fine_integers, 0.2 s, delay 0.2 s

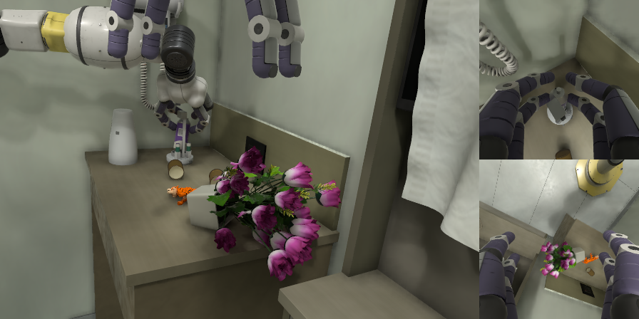R 588 -437 379, 0 0 -100, -14 99 0, 202, tips 29 -117 235, 29 116 235, -29 116 235, -29 -116 235. L 1061 142 138, 51 49 -71, 63 -77 -7, 23, tips 29 26 231, 29 -23 231, -29 -33 234, -29 31 234. Camera 273 -794 384, 73 62 -29, 67 -74 9
58830,-43652,37949,-2248,31333,18,20170,2948,-11665,23463,2948,11642,23469,-2948,11642,23470,-2948,-11643,23469,106055,14215,13820,-24970,-8535,-9911,2332,2947,2635,23137,2948,-2258,23071,-2948,-3271,23394,-2948,3145,23391

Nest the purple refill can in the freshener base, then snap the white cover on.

58839,-43673,37955,-2244,31338,9,20170,2948,-11659,23465,2948,11634,23473,-2948,11634,23473,-2948,-11634,23473,104799,13819,12714,-24243,-8508,-11406,0,2947,587,22298,2948,444,21844,-2948,833,21614,-2948,-958,21621
